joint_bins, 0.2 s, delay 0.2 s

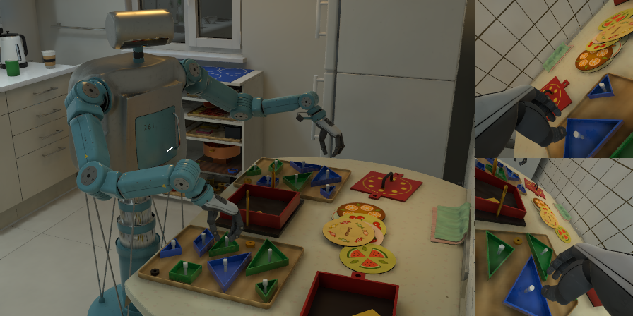R joints 51 31 -28 77 61 -74 -29, 596 -237 885, -1 0 -100, 69 72 -1, 21, tips 15 28 124, 23 64 125, 6 65 125. L joints 30 50 1 76 49 -68 -6, 537 544 885, -1 1 -100, -99 -10 1, 20, tips 15 -29 124, 24 -64 125, 6 -65 125. Torso joints 300. Base. Camera 1395 -1309 1614, -54 77 -35, 82 57 -1

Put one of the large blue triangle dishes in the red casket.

129 131 130 135 128 126 131 57 128 128 128 128 128 128 128 128 128 126 132 131 135 131 127 131 55 128 128 128 128 128 128 128 128 128 113 128 128 128
